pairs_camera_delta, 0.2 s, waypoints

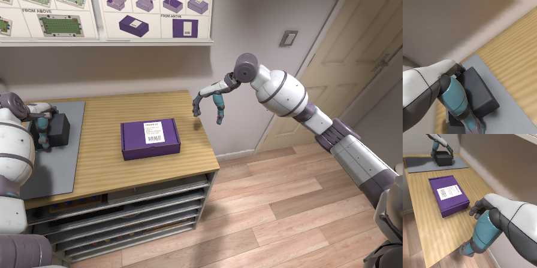R 27 -75 869, -10 86 50, -84 -34 42, 89, tips 21 3 153, 30 113 154, 6 113 154. L -614 -18 835, -15 65 74, 24 75 -61, 119, tips 22 24 146, 30 -142 145, 6 -138 150. Base. Camera 1630, 14 -66 -74

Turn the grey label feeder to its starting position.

R: position x=+0 y=+0 z=+0 grip=+1 thumb thumb_x=+0 thumb_y=-1 thumb_z=+0 index index_x=-1 index_y=+1 index_z=+0 middle middle_x=+0 middle_y=+0 middle_z=+0 | L: position x=+0 y=-1 z=-1 rotation rx=+0.2 ry=-0.2 rz=-0.1 thumb thumb_x=+0 thumb_y=+0 thumb_z=+0 index index_x=+0 index_y=+3 index_z=+3 middle middle_x=+0 middle_y=-1 middle_z=+0 | base forward=+0 left=+0 turn_left=+0.0
